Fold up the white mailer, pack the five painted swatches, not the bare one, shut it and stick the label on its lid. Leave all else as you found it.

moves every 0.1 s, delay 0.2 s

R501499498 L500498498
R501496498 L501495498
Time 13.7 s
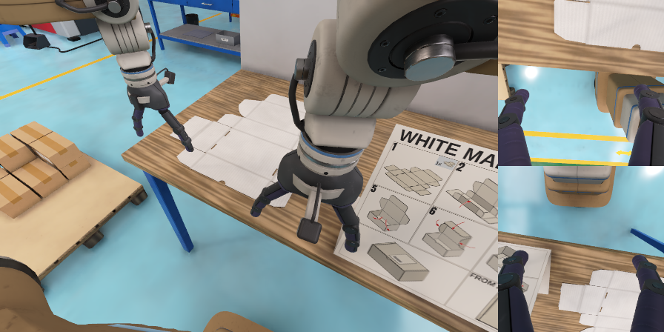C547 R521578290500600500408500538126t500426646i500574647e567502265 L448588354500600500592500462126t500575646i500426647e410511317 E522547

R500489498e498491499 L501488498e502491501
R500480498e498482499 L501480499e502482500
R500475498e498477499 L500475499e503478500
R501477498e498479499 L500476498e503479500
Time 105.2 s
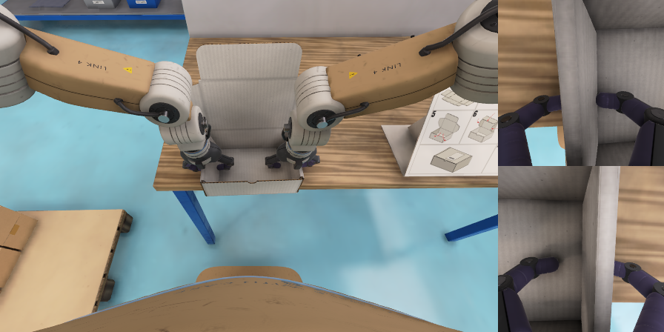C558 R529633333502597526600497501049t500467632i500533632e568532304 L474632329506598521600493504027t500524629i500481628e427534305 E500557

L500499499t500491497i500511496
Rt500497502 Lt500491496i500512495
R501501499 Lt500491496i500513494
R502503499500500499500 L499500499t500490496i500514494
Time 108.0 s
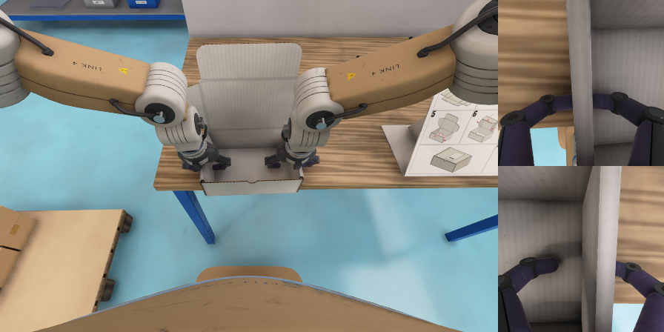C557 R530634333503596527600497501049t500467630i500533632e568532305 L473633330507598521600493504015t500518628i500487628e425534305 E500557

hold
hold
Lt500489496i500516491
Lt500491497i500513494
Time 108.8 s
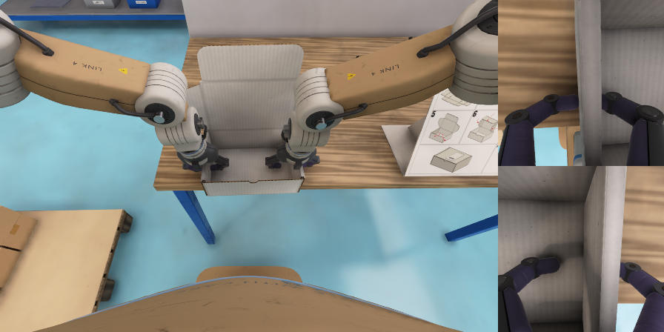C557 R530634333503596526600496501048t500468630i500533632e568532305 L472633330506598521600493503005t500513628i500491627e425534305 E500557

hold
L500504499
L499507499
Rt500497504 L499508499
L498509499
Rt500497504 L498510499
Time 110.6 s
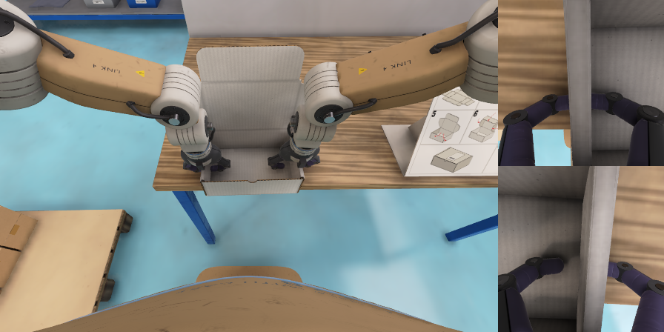C558 R531634332499598521600500505023t500478627i500517626e572532304 L472634329499598520600500505009t500515628i500489627e430534305 E500557

Lt500509502i500488503
hold
hold
L500499498
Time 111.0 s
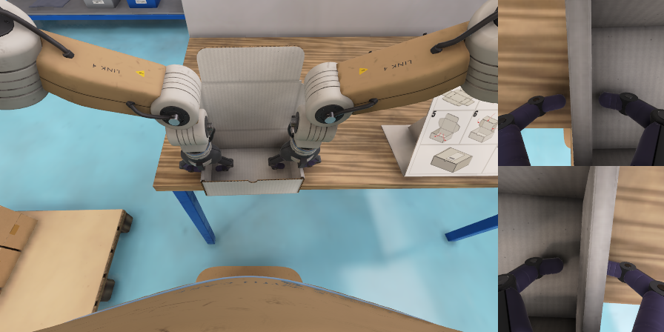C558 R531634332500598521600499505039t500472630i500528630e572532304 L472634329499598520600500505039t500529630i500473630e430534305 E500557

R501499499
hold
hold
hold
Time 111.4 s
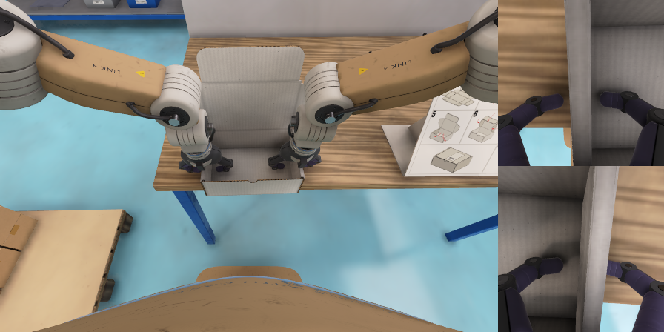C558 R531634332500598521600499505039t500472630i500528631e572532304 L472634329499598520600500505040t500529630i500473630e430534305 E500557

R500478498 L500478499
R500456498 L500456499
R499447499 L500447498
R498451499 L501451498
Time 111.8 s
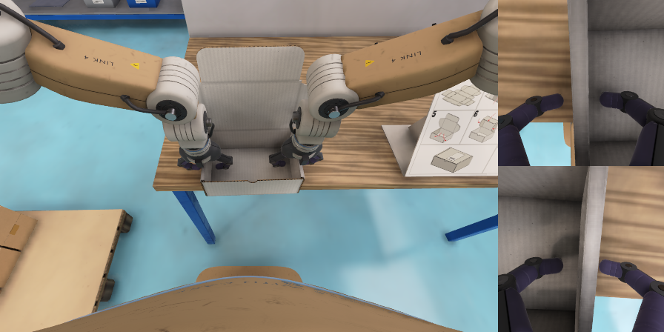C558 R531625332499598522600499505040t500472630i500528631e574525303 L472625329499598521600500505040t500529630i500473630e429528304 E500557

R498469499 L501469499
R500489499
hold
R500499499
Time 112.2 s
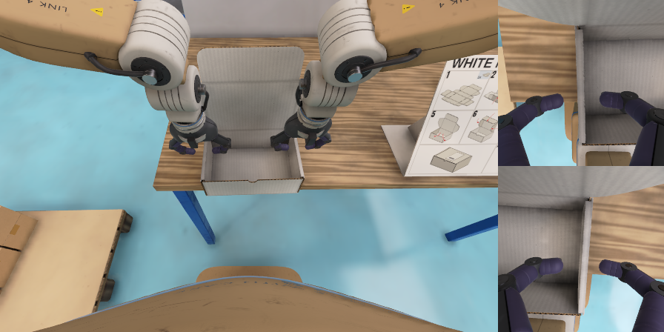C558 R531612332499598521600499505040t500472630i500528631e575517302 L473612329499598521600500505040t500529630i500473630e428519303 E500557

R497498498 L502499499
R486498499500501500500 L514498501500501500500
R476500499500502500500 L524499504
R481504499 L518504503500501500500
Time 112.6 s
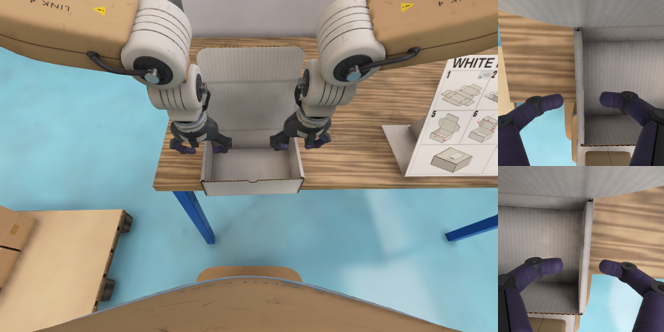C558 R528612332500598521600499505040t500472630i500528631e573517302 L475612330499598520600500504040t500529630i500473630e430520303 E500557

R493508499 L506508500
R499509499 L501508499
R500507499 L500507499
Li500498502
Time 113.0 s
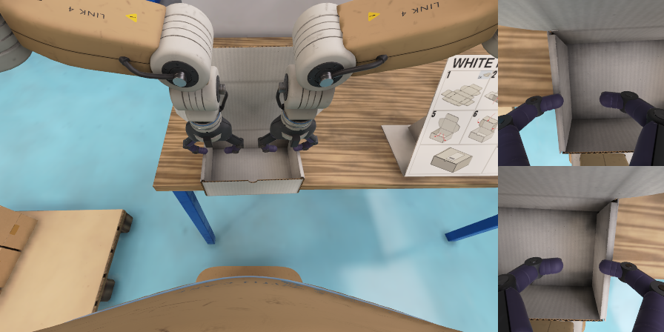C558 R524615333500598521600499503038t500472630i500527629e567519303 L480614331499598520600501503039t500529630i500473628e435522304 E500557

R500503498i500502503 L501503498i500498504
R500496498i500502504 L501496498i500497505
R500489498 L501489498
R500489499i500502503 L500490499i500498503
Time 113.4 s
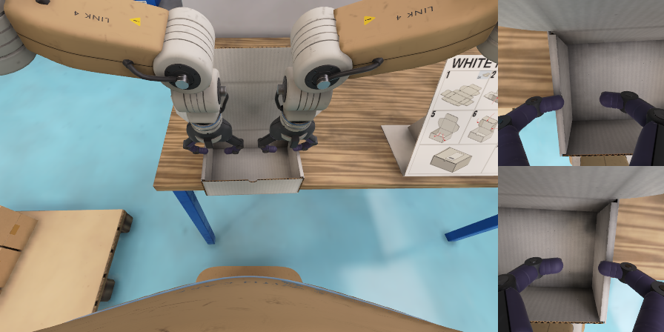C558 R523614332501598521600499504039t500472630i500528630e567519303 L480614331499598520600501503040t500529630i500473629e435522303 E500557

Ri500499500 L500494498i500501500
Ri500499499 Li500501499
hold
R503499499t500502500i500498499 L497499499501500500500t500496500i500505499
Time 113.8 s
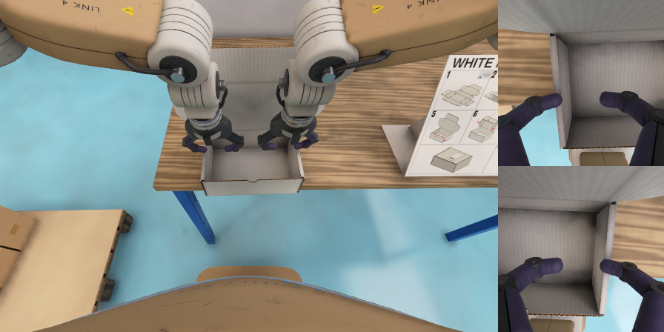C558 R523612332500598521600499504040t500472630i500528632e568517302 L480612331499598520600500503041t500529630i500471632e435520303 E500557

R518500498503500500500t500504499i500493497 L486499498503500500500t500496499i500507497
R530502498505500500500t500503501i500496500 L477502497505500500500t500496500i500504499
R522509498504500500500t500504499i500492498 L483510497504500500500t500496499i500506498
R508517499t500501500i500500501 L494518498t500499500i500499501
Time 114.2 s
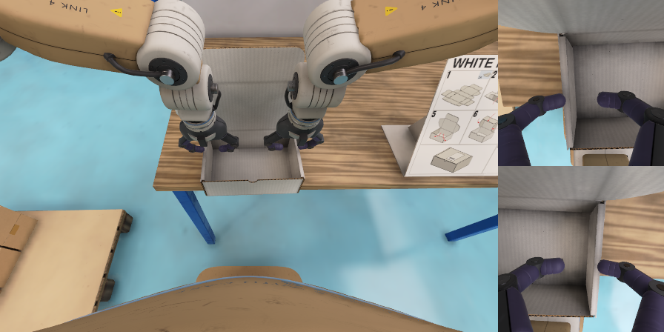C558 R530613332500597525600499504032t500475629i500524629e575517302 L475612330499597524600500503032t500525629i500477629e429520303 E500557

R501522499500500500500t500503499i500494498 L499521499t500499499i500505499
R500521499t500499501i500503501e496513503 L499520499t500501501i500497501
R500512499 L500512498t500501501
hold
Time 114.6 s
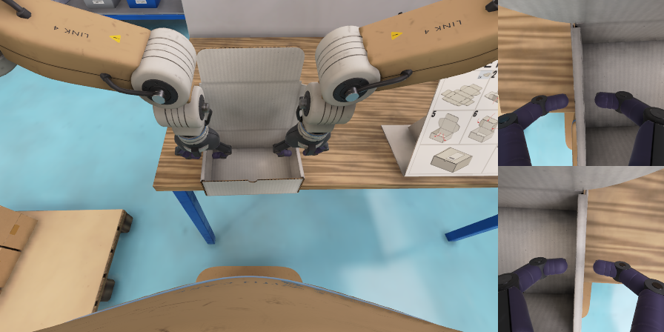C558 R532622332500597526600499504028t500477630i500521629e575523303 L473622330499597525600500503029t500524629i500478630e429526304 E500557

R500499498
hold
Rt500506500i500495500 Lt500494500i500505500
hold
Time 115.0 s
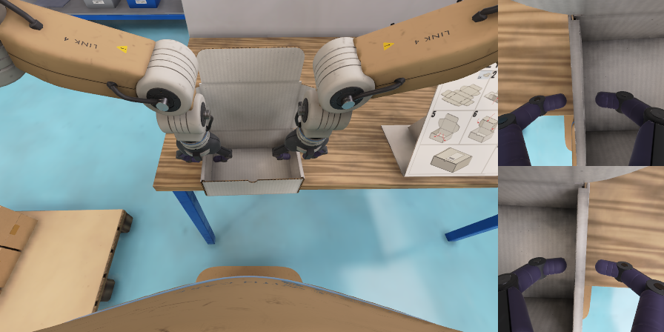C558 R532623332500597526600499504031t500476630i500524630e575523303 L473622330499597526600500503032t500524630i500476630e429527304 E500557

hold
Rt500503500i500495500 Lt500498500i500505500
Ri500495500 Lt500498500i500504500
Rt500502500 Lt500498500i500504500
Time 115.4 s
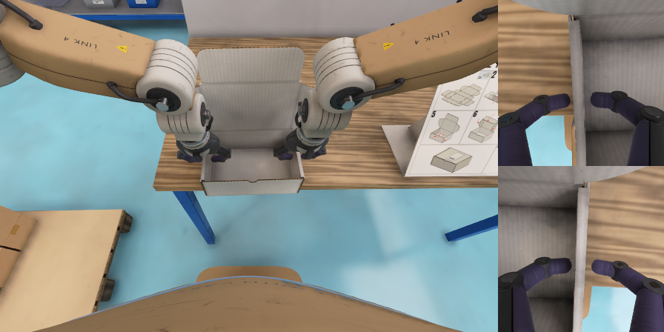C558 R532623332500597526600499504020t500482630i500519630e575523303 L473622330499597526600500503021t500518630i500481630e429527304 E500557

Rt500503500i500495500 Lt500497500i500505500
Rt500504500i500495501 Lt500497500
Rt500504500 Lt500496500i500504501
Rt500504500i500495500 L500499499t500496500i500499500
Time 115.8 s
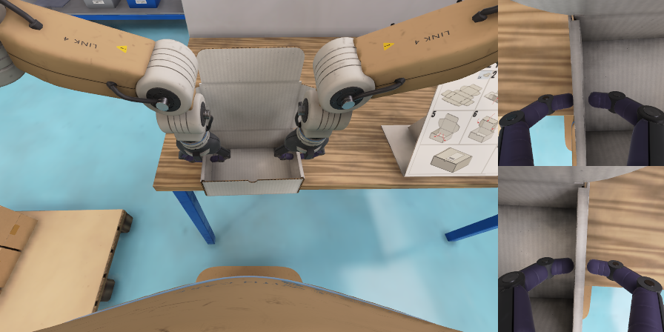C558 R532623332500597526600499504011t500485630i500513631e575523303 L473622330499597526600500503013t500515630i500486630e429527304 E500557

Rt500501500i500497500 Lt500496500i500499500
Rt500502498i500494497 Lt500496500
Rt500505496i500489493 Lt500500499i500503499
Rt500508494i500485490 Lt500497497i500509496
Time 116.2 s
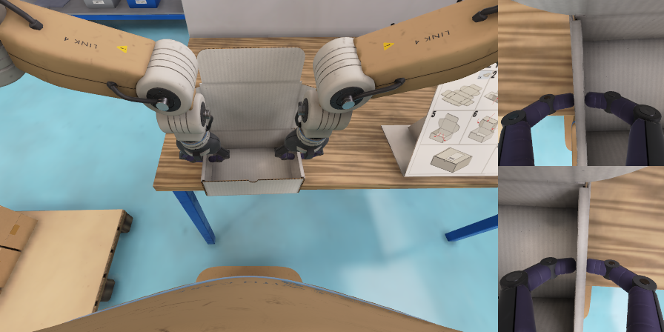C558 R532622332500597526600499504006t500487630i500510631e575523303 L473622330499597526600500503008t500511630i500486631e429527304 E500557

Ri500487491 Lt500494495i500514493
Rt500509495i500486492 Lt500492495i500514492
Lt500492495i500514492
hold
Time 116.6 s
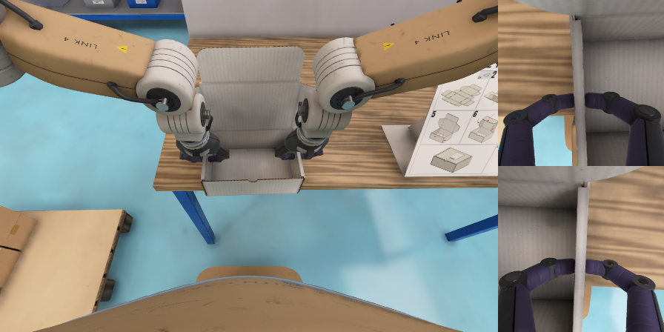C558 R532623332500597526600499503004t500488629i500509630e575523303 L473622330499597526600500503005t500510629i500489630e429527304 E500557

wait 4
R490495501 L491495502
R479491504 L480491505
R469493506500501500500 L470493507500501500500e474491496
R463496507 L464497509
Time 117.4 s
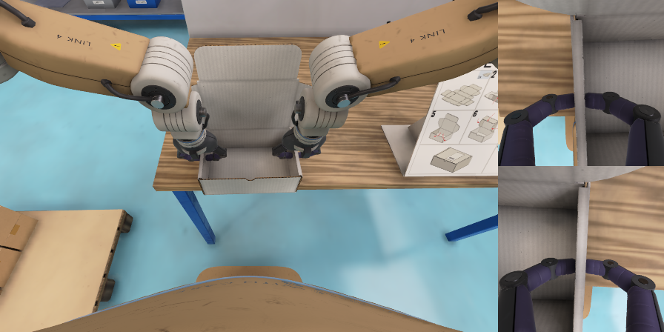C558 R527621334500597526600499503004t500488629i500509630e571523303 L467620332499597526600500503005t500510629i500489630e425526304 E500557

R462498507500501500500 L462498510500501500500
R462498508 L462498511
R463498508501501501500 L463499510500501500500
R466499507 L466499509
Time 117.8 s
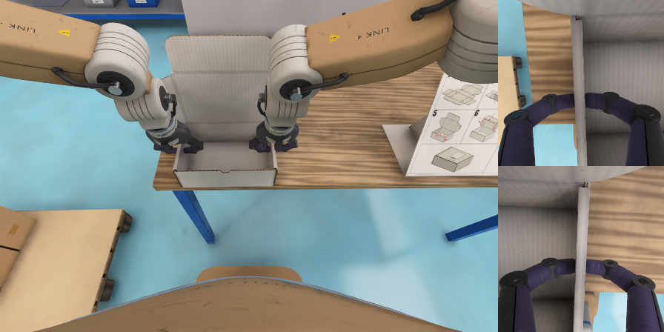C558 R510620338501597525600499502004t500488629i500509630e556525302 L451620337500597525600500502005t500510629i500489630e411523301 E500557

R479503503 L479502505
R493506501501500500500 L494505501
L502504499
R502500499
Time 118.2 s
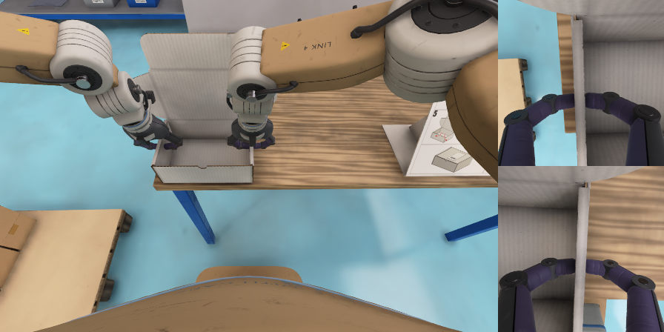C558 R503621340501597526600499501004t500488629i500509630e546528299 L444621339500597525600500501005t500510629i500489630e405524299 E500557

hold
hold
Rt500506496i500488493 Lt500494497i500511494
Rt500502499i500496498 L501498499t500498499i500504498
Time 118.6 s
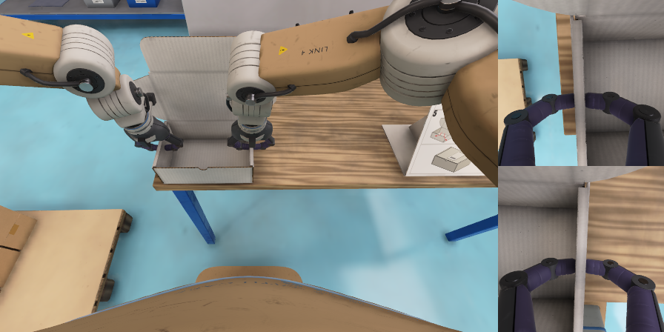C558 R503622340501597526600499501004t500488629i500509630e545529299 L443622339500597526600500501005t500510629i500489630e404524299 E500557

Rt500499500i500501500 Lt500501500i500499500
Rt500497500i500503500 Lt500503500i500497500
Rt500495500i500505500 L501498499t500505500i500495500
Rt500486501i500515499 Lt500514501i500487500
Rt500489501 Lt500512501i500489500
Rt500494501i500509500 Lt500508500i500493500
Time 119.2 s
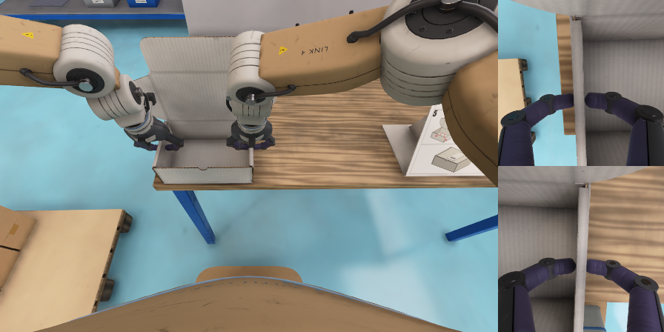C558 R503622340500597526600499501018t500481630i500516631e545529299 L444622339500597525600500501018t500517630i500483630e404524299 E500557

Lt500502500
Rt500501499
Ri500499500
R501498498 L501497499
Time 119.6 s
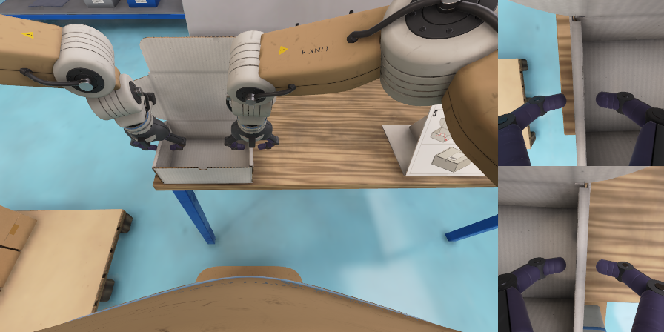C558 R503622340501597526600499501032t500476630i500525630e545529299 L443622339500597525600500501032t500525630i500476630e404524299 E500557

R501493498 L501493499
R501473499 L501474499
R503455498500501500500 L500455498500500499500
R510454494500504500500 L497452494499496494500
R517463489500508500500 L493459489497492489500
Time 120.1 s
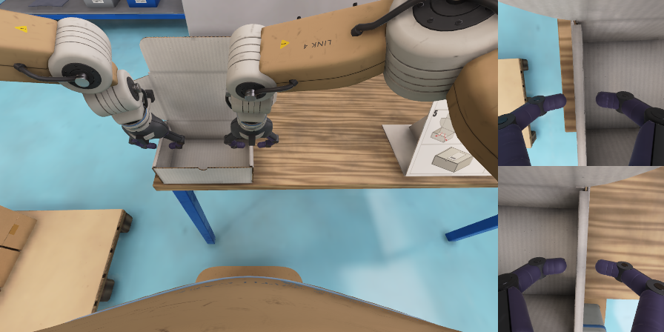C558 R503611339500596526600499500032t500476630i500524630e547522299 L443611339501597526600499501032t500525630i500476630e402518296 E500557

R521468488500510500500e516475498 L490464487496490486500
R522470488499510500500e514472495 L490466487495489485500
R522470487499511500500e514472493 L490466487495489484500
R522470487499511500500e513473491 L490466487495490484500
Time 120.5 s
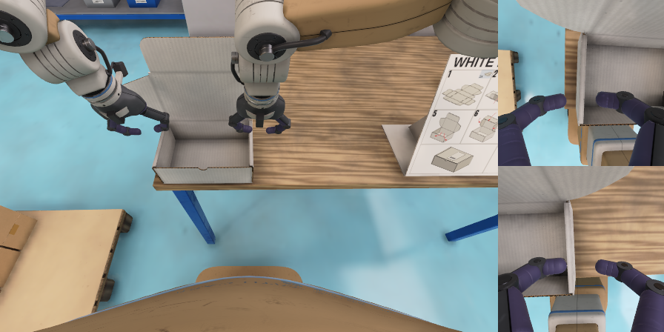C558 R511597335503596526599500488032t500476630i500524630e555510298 L440596334516596522597480516032t500525630i500476630e388513287 E500557

R523469487499511499500e512473489 L490466487496489484500
R523470487499511499500e511472486 L491466487496489484500
R522470487499511500500e513475486 L491466486495490484500
R522469487499511500500e513476485 L490466486495490485500
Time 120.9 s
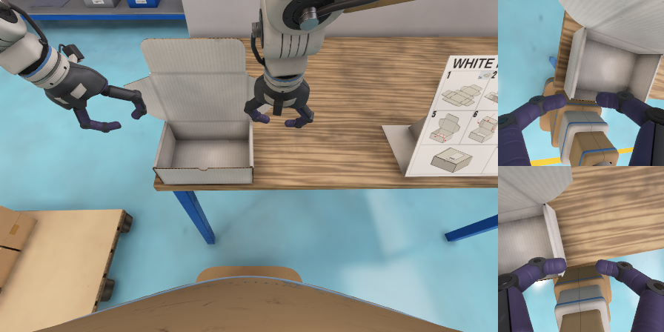C558 R519586331507596525597500474032t500476630i500524630e561498293 L436584330533592521588462530032t500525630i500476630e375514274 E500557

R523469487499510500500e512476483 L490466487495489485500
R522470488500510499500e510476481 L491467487496489485500
R522470488500511499500e509477479 L491467486496490485500
R521470487499511500500e510481481 L491467486496490485500
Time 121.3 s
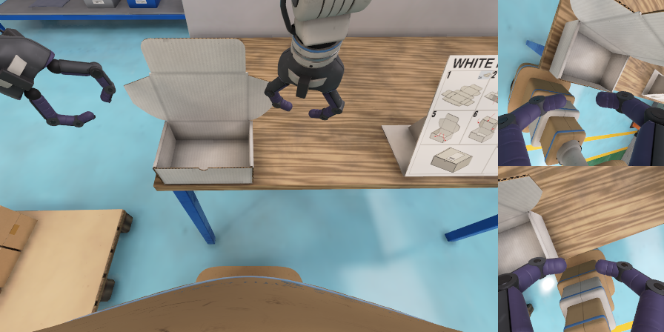C558 R528573326511597524591500459032t500476630i500524630e568486285 L432569324550584522570446546032t500525630i500476630e367517261 E500557

R522470487499511500500e511483481 L491468487495490484500
R521472489499510500500e507483479 L492470488496491485500
R513483493e501488485 L495481492497494491500
R505493496500502499500e497496495 L499492496
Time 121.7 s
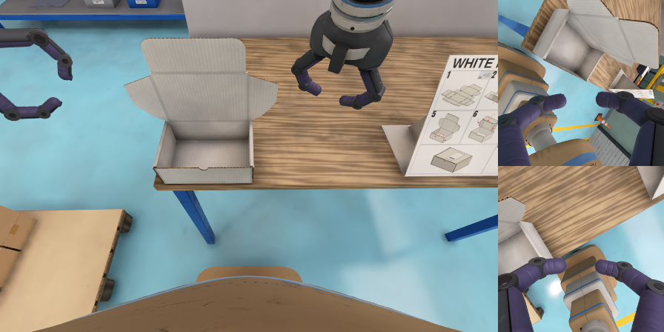C557 R537561321514597522584500445032t500476630i500524630e573478276 L428555319564572526548435559032t500525630i500476630e362522250 E500557

hold
hold
hold
hold
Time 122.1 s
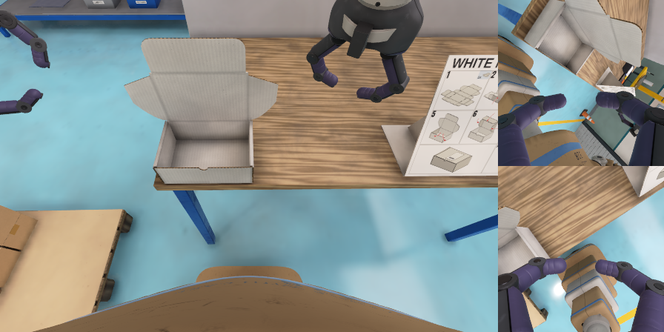C557 R539558320516596521582499442032t500476630i500524630e573477274 L427552318567569527543434562032t500525630i500476630e361523249 E500557

R502499498 L502498498
L503498498
R502499499
hold
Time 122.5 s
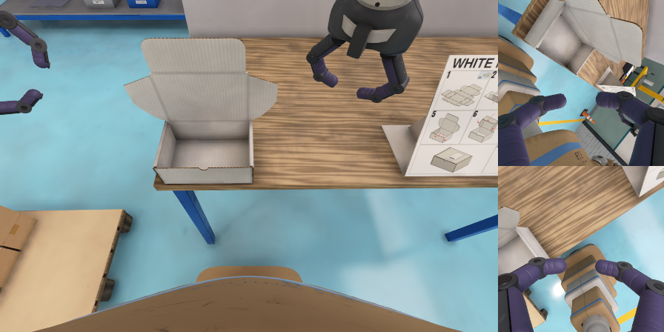C557 R539558320516596521582499442032t500476630i500524630e573477275 L427552318567569527543434562032t500525630i500476630e361522249 E500557

hold
hold
B501497500
B503492499
B504486499
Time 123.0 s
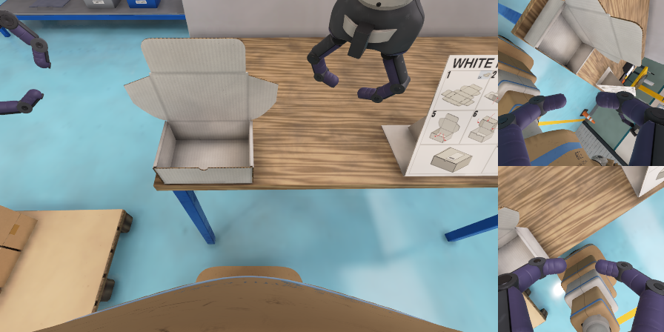C557 R539558320516596521582499442032t500476630i500524630e574477275 L428552318567569527543434562032t500525630i500476630e362522250 E500557

B506481498
B508475497
B509469497
B511464497
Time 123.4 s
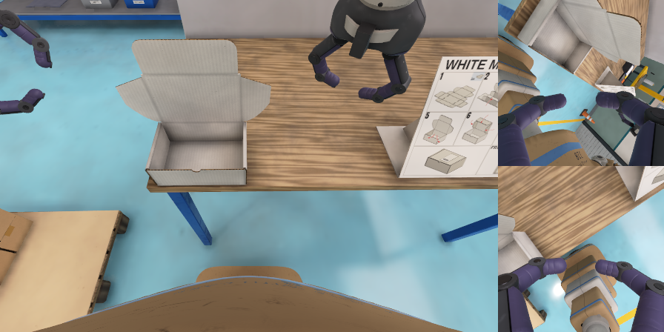C557 R540558320516596521582499442032t500476630i500524630e574477275 L428552318567569527543434562032t500525630i500476630e362522250 E500557

B513460496
B514454496
B515450495
B517446495
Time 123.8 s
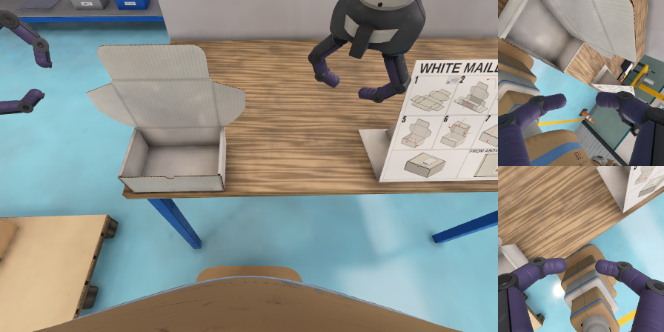C557 R540558320516596521582499442032t500476630i500524630e574477275 L428552318567569527543434562032t500525630i500476630e362522250 E500557

B518442494
B519438494
B519437494
B520435494
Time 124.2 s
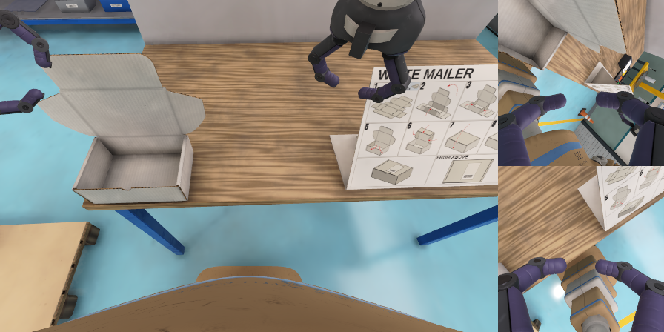C557 R540558320516596521582499442032t500476630i500524630e574477275 L428552318567569527543434562032t500525630i500476630e362522250 E500557

B520433493
B521430493
B522429493
B522429493
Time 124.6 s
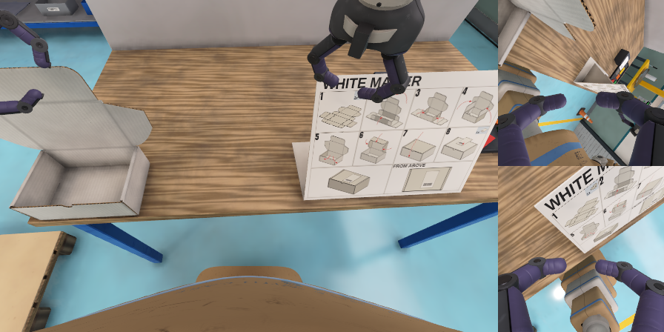C557 R539558320516596521582499442032t500476630i500524630e574477275 L428552318567569527543434562032t500525630i500476630e362522250 E500557

B521431493
B521431494
B521431494
B521431493
